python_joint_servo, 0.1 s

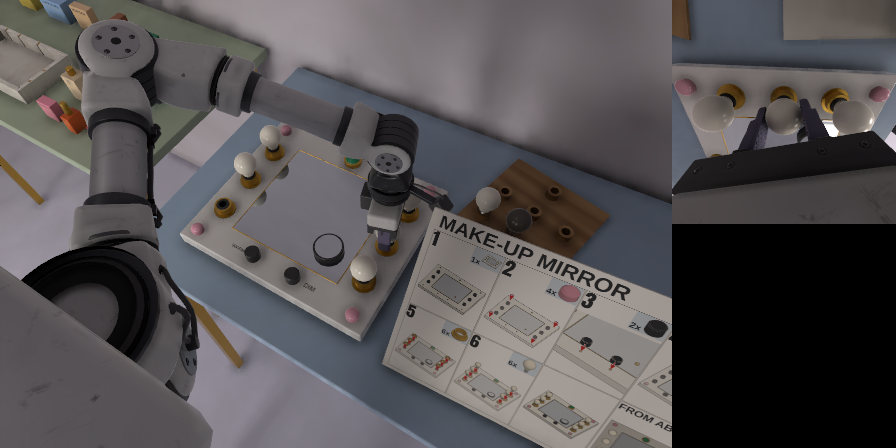R joints -48 103 104 122 86 71 4, 644 -75 82, 0 -1 -100, -97 -26 0, 43. Torso joints 667. Base. Camera 239 -264 787, 44 33 -83, 52 -85 -6
arm.servo_j([-0.837, 1.794, 1.820, 2.122, 1.500, 1.238, 0.061])
arm.gripper.move(0.043)
torso.move(0.667)
base.move(0.000, 0.000, 0.000)

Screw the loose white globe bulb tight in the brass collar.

arm.servo_j([-0.838, 1.795, 1.820, 2.126, 1.501, 1.237, 0.042])
arm.gripper.move(0.058)
